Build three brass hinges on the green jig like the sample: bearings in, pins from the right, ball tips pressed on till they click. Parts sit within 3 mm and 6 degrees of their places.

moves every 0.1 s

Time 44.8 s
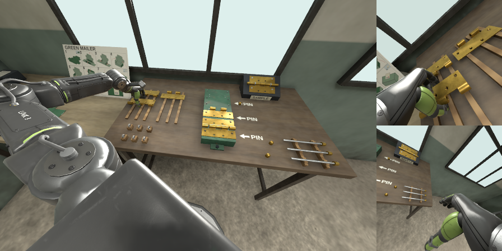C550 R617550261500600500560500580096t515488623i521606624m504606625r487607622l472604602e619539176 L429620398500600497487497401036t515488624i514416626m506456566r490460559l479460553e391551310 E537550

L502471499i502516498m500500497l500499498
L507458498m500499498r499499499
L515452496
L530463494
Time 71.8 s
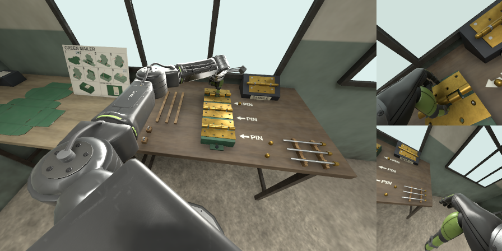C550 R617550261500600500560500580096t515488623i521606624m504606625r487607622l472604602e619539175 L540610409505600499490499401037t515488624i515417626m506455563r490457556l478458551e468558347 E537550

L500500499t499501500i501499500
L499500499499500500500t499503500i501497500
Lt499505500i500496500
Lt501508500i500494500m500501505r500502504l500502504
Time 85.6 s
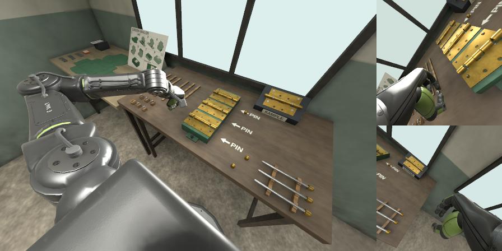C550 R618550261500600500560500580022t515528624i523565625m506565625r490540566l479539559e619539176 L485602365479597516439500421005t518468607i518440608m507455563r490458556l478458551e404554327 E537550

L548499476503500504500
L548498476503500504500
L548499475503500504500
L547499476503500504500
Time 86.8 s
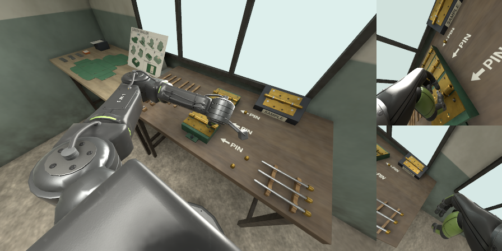C550 R618550261500600500560500580022t515528624i523565625m506565625r490540566l479539559e619540176 L524608346469592524439500420005t518468607i518440608m507455563r490458556l478458551e455562348 E537550

hold
hold
L498499500
L497499500
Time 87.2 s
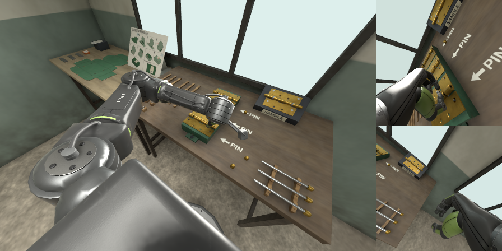C550 R618550261500600500560500580022t515528624i523565625m506565625r490540566l479539559e619540176 L524608346469592524439500420005t518468607i518440608m507455563r490458556l478458551e454562348 E537550

hold
Lt500488493r500499500
hold
hold
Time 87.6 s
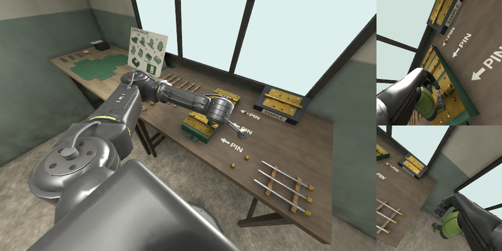C550 R618550261500600500560500580022t515528624i523565625m506565625r490540566l479539559e619540176 L523608346469592524439500420005t518468607i518440608m507455563r490457556l478458551e454562348 E537550

L500502499499501498500
L501505498497502496500
L501503498496501495500
L501500498495500494500
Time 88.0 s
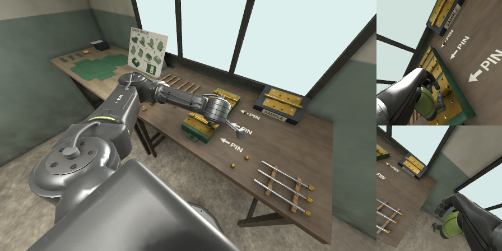C550 R618550261500600500560500580022t515528624i523565625m506565625r490540566l479539559e619540176 L524609346474594520438500421005t518468607i518440608m507455563r490457556l478458551e452563347 E537550

L499499499494500491500
L498499501492500489500
L497499501491500488500
L497499501491500487500
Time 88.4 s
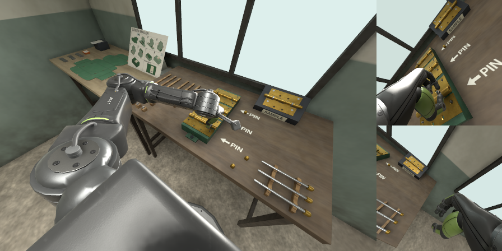C550 R618550261500600500560500580022t515528624i523565625m506565625r490540566l479539559e619540176 L525609345490599509438501421005t517468607i518440608m507455563r490457556l478458551e442564346 E537550

L497500501491500487500
L497501501492500489500
L497501501495500493500
hold
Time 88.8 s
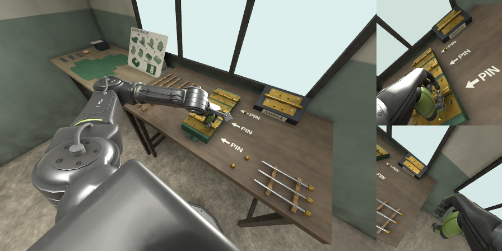C550 R618550261500600500560500580022t515528624i523565625m506565625r490540566l479539559e619540176 L524610346503600499439501421005t517468607i518440608m507455563r490457556l478458551e433565343 E537550

hold
hold
L499502500
L499505500
L499506500
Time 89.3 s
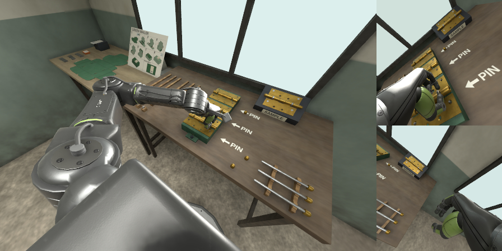C550 R618550261500600500560500580022t515528624i523565625m506565625r490540566l479539559e619540176 L524611346503600499439501421005t517468607i518440608m507455563r490457556l478458551e432565343 E537550

L499506499t501491495i502509496
L499504499t500497499i501503499
Lt500501500i500499500
Lt500504500i499497500
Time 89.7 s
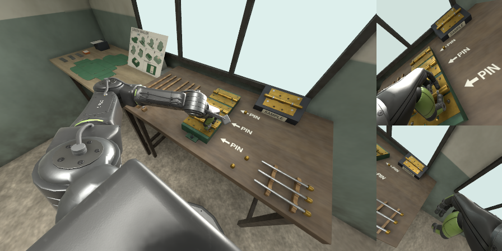C550 R618550261500600500560500580022t515528624i523565625m506565625r490540566l479539559e619540176 L524613346503600499439501421005t517468607i518440609m507455563r490457556l478458551e432566343 E537550

Lt500506500i499494500
Lt500506501i499492500m500501505r500501502l500502504
L499499500t500503500i499494499m500502507r500502506l500501503
Lm500501509r500501504l501502506
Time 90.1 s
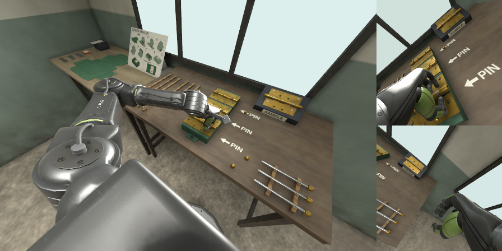C550 R618550261500600500560500580022t515528624i523565625m506565625r490540566l479539559e619540176 L524613346503600499438501421015t517475607i517432608m507457567r490458559l478460553e432566343 E537550

L498490500l501501504
L497477500m500499504r500500502l500500503e498486502
L486473506l500500502e487484497
L467480514r500500502l500500502e465484487
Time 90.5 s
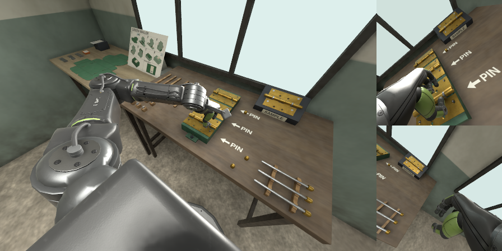C550 R618550261500600500560500580022t515528624i523565625m506565625r490540566l479539559e619540176 L522606347503600499439501421016t517475607i517431608m507456573r490459562l478460558e429562343 E537550

L453490520r500500502
L449496523500500500500m500500501r500500502
L448499524r500500502
L449500524500499501500
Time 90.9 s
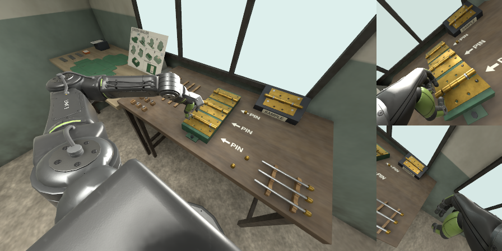C550 R618550261500600500560500580022t515528624i523565625m506565625r490540566l479539559e619539176 L501604356503600499439501421016t517475607i517431608m507456574r490459565l478461559e408556331 E537550

L449500524r500501501
L450500523501500501500r500501501
L449501523
L449500524
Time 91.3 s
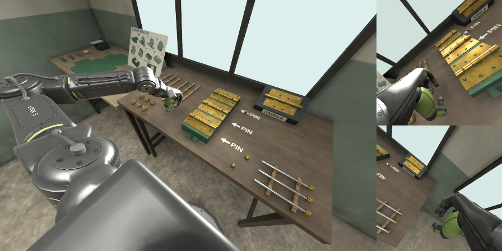C550 R618550261500600500560500580022t515528624i523565625m506565625r490540566l479539559e619539176 L479604367502600500439501421016t517475607i517431608m507456574r490460566l478461559e394550316 E537550

L449500524500499501500
L449500524
L450501523e489494480
L450500523e492499485
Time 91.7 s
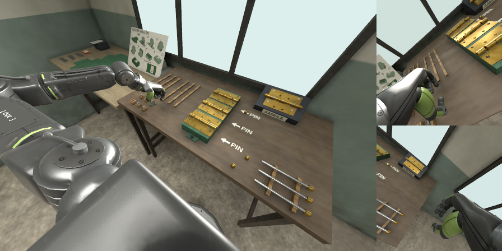C550 R618550261500600500560500580022t515528624i523565625m506565625r490540566l479539559e619539176 L457604377501600500440501420016t517475607i517431608m507456574r490460566l478461559e388545306 E537550

L450500524
L450500524501500501500
L450505523
L453509521
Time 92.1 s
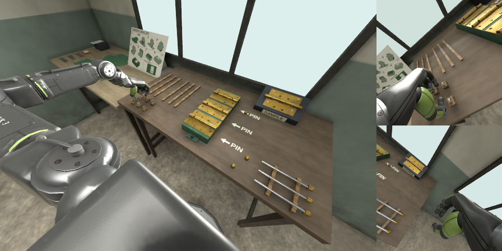C550 R618550261500600500560500580022t515528624i523565625m506565625r490540566l479539559e619540176 L435606387501600500440501420016t517475607i517431608m507456574r490460566l478461559e386546302 E537550

L466516516500500501500
L483522508
L496518503
L500508500
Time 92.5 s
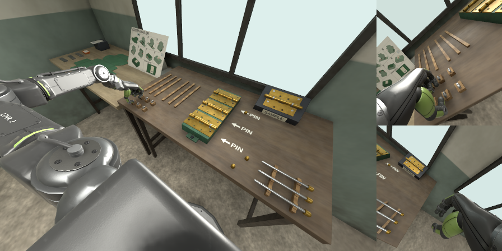C550 R618550261500600500560500580022t515528624i523565625m506565625r490540566l479539559e620540176 L426614392500600500440500420016t517475607i517431608m507456574r490460566l478461559e387547304 E537550

hold
hold
hold
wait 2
L503498499
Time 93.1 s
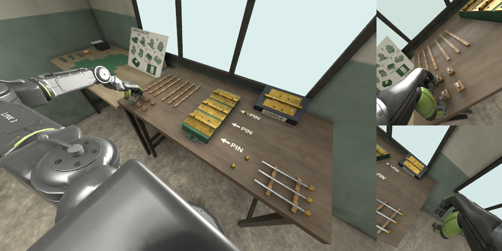C550 R618550261500600500560500580022t515528624i523565625m506565625r490540566l479539559e619540176 L426614392500600500440500420016t517475607i517431608m507456574r490460566l478461559e387547305 E537550

hold
L502499500
hold
hold
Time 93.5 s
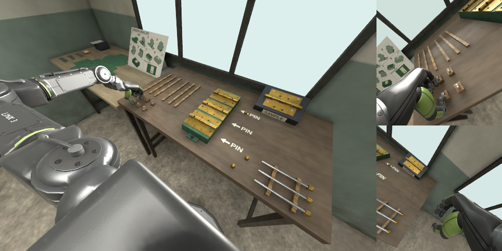C550 R618550261500600500560500580022t515528624i523565625m506565625r490540566l479539559e619540176 L426614392500600500440500420016t517475607i517431608m507456574r490460566l478461559e387547305 E537550

L501506499
L501513499t500499500i500501500
L500515500t500497499i500503499m500500499
L500513500i500503500m499500500
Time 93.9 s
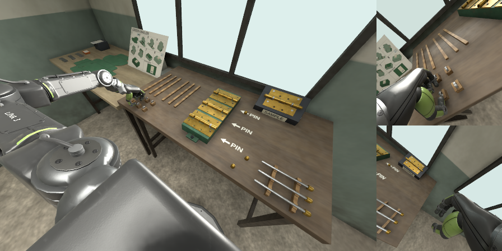C550 R618550261500600500560500580022t515528624i523565625m506565625r490540566l479539559e619540176 L426619391500600500440500420014t517474607i517432607m507456574r490460566l478461559e388548306 E537550

L500507500t500496499i500503499m500500499r500500499
Lt500501500i500500501m500500501r499500500
L501499499t500498499i500504499m500500499r500500499
L501499499t500498501i500504501m500500501r500500501
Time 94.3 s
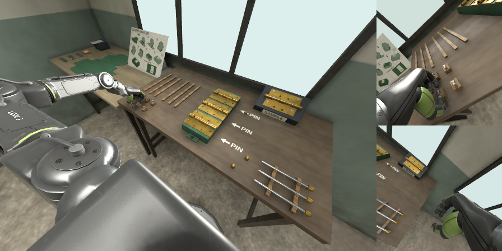C550 R618550261500600500560500580022t515528624i523565625m506565625r490540566l479539559e619540176 L426621392500600500440500420011t517472606i517434608m506456574r490460565l478461559e388548306 E537550

Lt500497500i500505500
Lt500497501i500504501m500500501
Lt500497500i500505500
Li500505500
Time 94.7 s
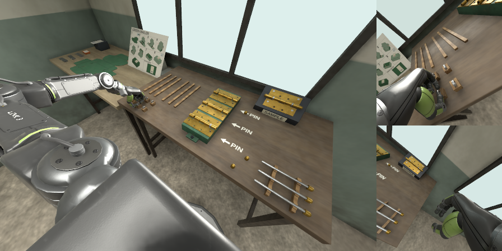C550 R618550261500600500560500580022t515528624i523565625m506565625r490540566l479539559e619540176 L426621391500600500440500420005t517468607i518440608m506457574r490460566l478461559e388548306 E537550

Lt500501499i500501499
Lt501497498i501505497m500500498r500500499
Lt502492496i502508495m500500497r500500497l501500497
Lt501489495i502510494m500500497
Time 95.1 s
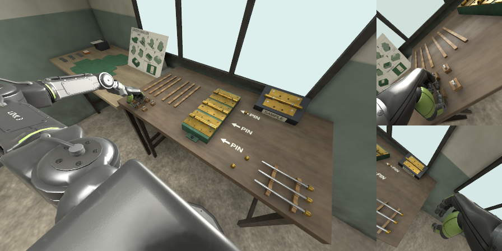C550 R618550261500600500560500580022t515528624i523565625m506565625r490540566l479539559e619540176 L426621391500600500440500420005t518469607i518440608m506456573r490460565l479461558e388548306 E537550

Lm500500497r500500497
Lt500488494i502512494m500500497r500500497l501500498
Lm500500497r500500497l500500498
Lm500500497r500500497l500500498
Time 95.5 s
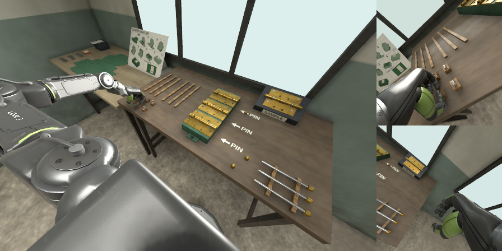C550 R618550261500600500560500580022t515528624i523565625m506565625r490540566l479539559e619540176 L426621392500600500440500420005t518468607i518440608m506456569r490460561l479461555e388548306 E537550

L500497500m500500497r500500497l500500498
L500486499
L502473499m500500497r500499497l500499498
L509462496501500501500
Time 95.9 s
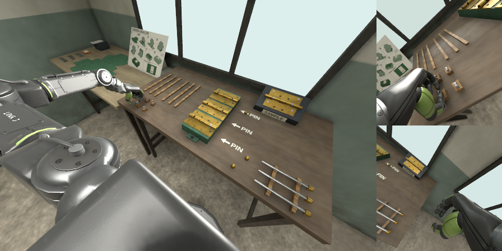C550 R618550261500600500560500580022t515528624i523565625m506565625r490540566l479539559e620540176 L426616391500600500440500420005t518468607i518441609m506456566r490460558l479460553e388547305 E537550

L518459492502500502500
L532470486503500504500m500499498r499499499l500499499e497496493
L544485481503500505500e500500500
L551494480504501505500
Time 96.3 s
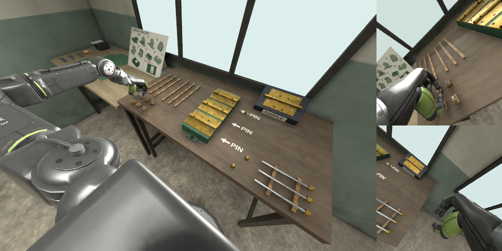C550 R618550261500600500560500580022t515528624i523565625m506565625r490540566l479539559e620540176 L439603386495600504440500420005t518468607i518441609m506455563r490459557l478459551e387545303 E537550

L552497480504500505500r500498499
L551499479504500506500
L551498480504500506500
L550499480504500505500
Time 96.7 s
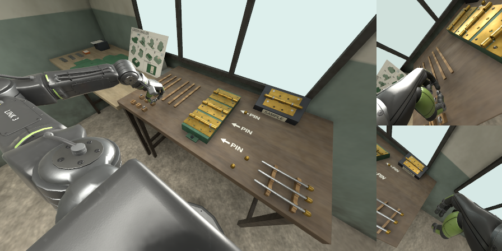C550 R618550261500600500560500580022t515528624i523565625m506565625r490540566l479539559e619540176 L460603378486598511439500420005t518468607i518441609m506455563r490457556l478459551e390547310 E537550

L550499480504500505500
L550498479505500505500
L551498479505500506500
L551498479504500506500
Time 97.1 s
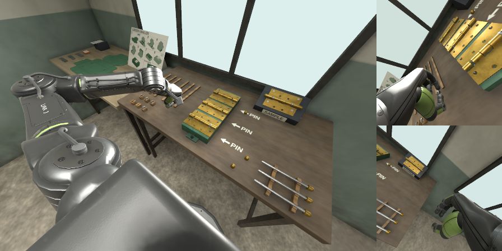C550 R618550261500600500560500580022t515528624i523565625m506565625r490540566l479539559e619540176 L482602369478596518439501421005t518468607i518441609m506455563r490457556l478459551e402554326 E537550

L550499479504500506500e551518540
L549500480504500506500e556516536
L545502481504500505500e558515529
L531510486503499503500e540511518
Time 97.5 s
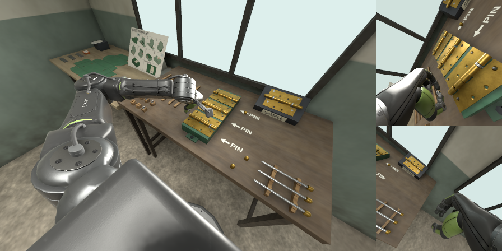C550 R618550261500600500560500580022t515528624i523565625m506565625r490540566l479539559e619540176 L502602361471593523439501421005t518468607i518441609m506455563r490457556l478459551e425562341 E537550

L515516493501500502500e521510507
L504511498e507508501
L499504499500500500500e501502500
hold
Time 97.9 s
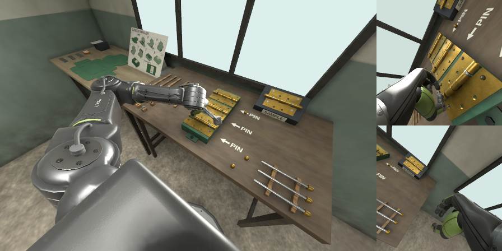C550 R618550261500600500560500580022t515528624i523565625m506565625r490540566l479539559e619540176 L506607360469592524440500420005t518468607i518441609m506455563r490457556l478459551e431564343 E537550

hold
hold
hold
L498499499
hold
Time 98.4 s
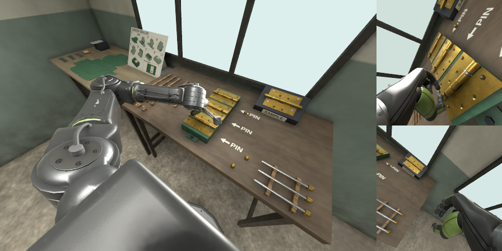C550 R618550261500600500560500580022t515528624i523565625m506565625r490540566l479539559e619540176 L506607360469592524440501420005t518468607i518441609m506455563r490457556l478459551e431564343 E537550

L498499500
hold
hold
hold
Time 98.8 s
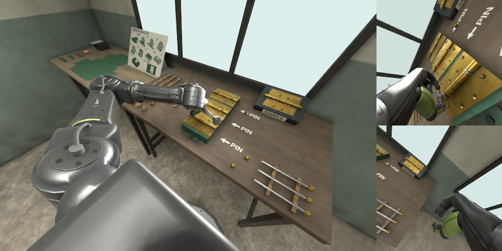C550 R618550261500600500560500580022t515528624i523565625m506565625r490540566l479539559e619540176 L506607360469592524440500420005t518468607i518441609m506455563r490457556l478459551e430564343 E537550

L499504499499499497500
L499509499497498495500
L500506498496498494500
L501501498495499493500
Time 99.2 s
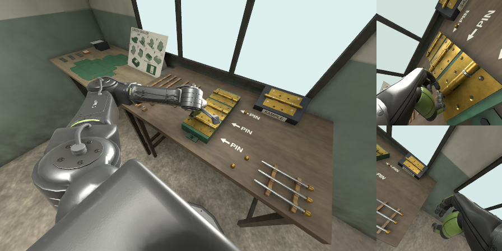C550 R618550261500600500560500580022t515528624i523565625m506565625r490540566l479539559e619540176 L506609359475595519442501419005t518468607i518441609m506455563r490457556l478459551e428565342 E537550

L499499499494500491500
L498499501492500489500
L497499501491500487500
L497499501491500487500
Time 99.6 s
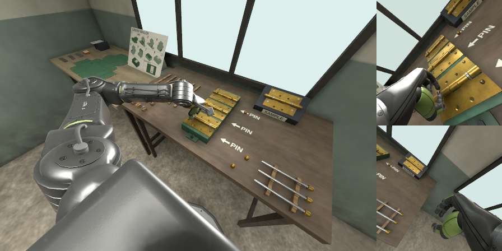C550 R618550261500600500560500580022t515528624i523565625m506565625r490540566l479539559e619540176 L507610359491599508442501419005t517468607i518440609m506455563r490457556l478459551e420563338 E537550

L497500501491500488500
L498501501492500489500
L498501501495500493500
L499500500
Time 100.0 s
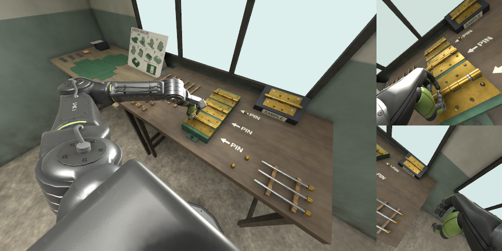C550 R618550261500600500560500580022t515528624i523565625m506565625r490540566l479539559e619540176 L506610359504600498442500419005t517468607i518440609m506455563r490457556l478459551e413562334 E537550

hold
hold
L500502500
L499505500
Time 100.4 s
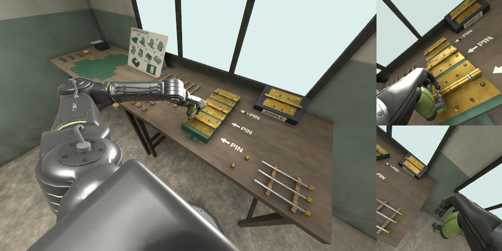C550 R618550261500600500560500580022t515528624i523565625m506565625r490540566l479539559e619540176 L506611359504600498442501419005t517468607i518440609m506455563r490457556l478459551e413562334 E537550

L499506500
L499505500t501491495i501509495
L499504499t500497499i500503499
Lt500501500i500499500
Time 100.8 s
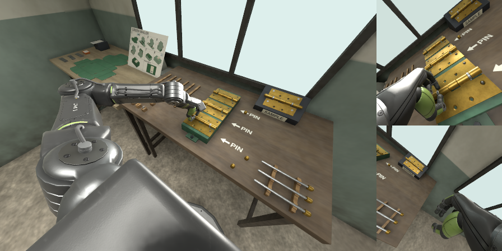C550 R618550261500600500560500580022t515528624i523565625m506565625r490540566l479539559e619540176 L506613359504600498442501419005t517468607i518440609m506455563r490457556l478459551e413562334 E537550

Lt500504501i500497500
Lt500506501i500494500
Lt500506500i499491499m500501505r500502504l500500503
Lt500503499m500502507r500501504l500501503
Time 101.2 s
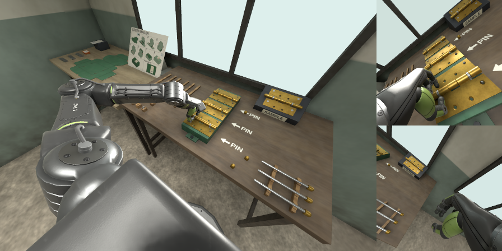C550 R618550261500600500560500580022t515528624i523565625m506565625r490540566l479539559e619540176 L506613359504600498442501419015t517475608i518433608m506456565r490458558l478459553e413562334 E537550

Li499497499m500502508r500502507l501502506
L499496500t500500499m500500506
L499484500m500499504r500500503l500500503
L494475502m500499503r500500502l500500502
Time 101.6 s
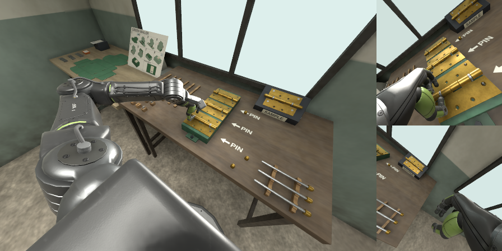C550 R618550261500600500560500580022t515528624i523565625m506565625r490540566l479539559e619540176 L506609359504600498442501419016t517475606i517431608m506457573r490459563l478460558e413562334 E537550

L479477506500501500500r500500502
L464484512501501501500
L455492515r500500502l501500501
L452498516
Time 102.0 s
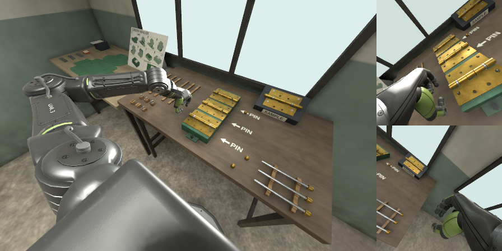C550 R618550261500600500560500580022t515528624i523565625m506565625r490540566l479539559e619540176 L490604365503600499441501419016t517475606i517431608m506457574r490459566l479461559e402555326 E537550

L451500517
L451500517500500501500
L452501517
L453501517501500501500e483489474
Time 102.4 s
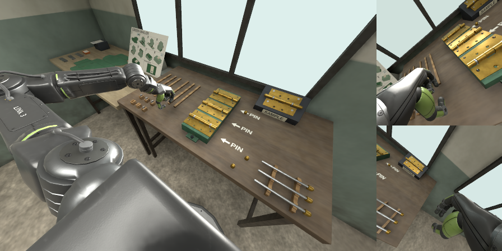C550 R618550261500600500560500580022t515528624i523565625m506565625r490540566l479539559e619540176 L469605372502600499441500419016t517475606i517431608m506457574r490459566l479461559e392547313 E537550

L452501517e487492477
L452500517501501501500e490491480
L452501516
L454503516
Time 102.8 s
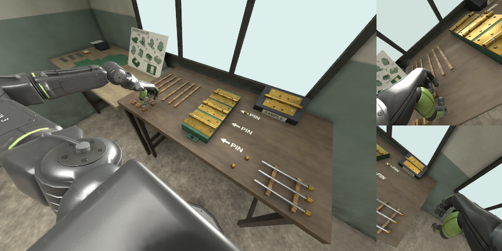C550 R618550261500600500560500580022t515528624i523565625m506565625r490540566l479539559e619540176 L449605379501600500441501419016t517475606i517431608m506457574r490459566l479461559e387543304 E537550

L456509516500500501500
L464516513
L480520507501500501500
L493519503
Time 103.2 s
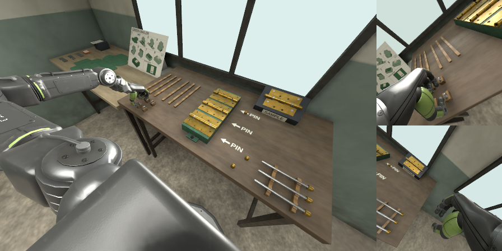C550 R618550261500600500560500580022t515528624i523565625m506565625r490540566l479539559e620540176 L436613384501600500441501419016t517475606i517431608m506457574r490459566l479461559e387543302 E537550

L500511500
hold
hold
hold
hold
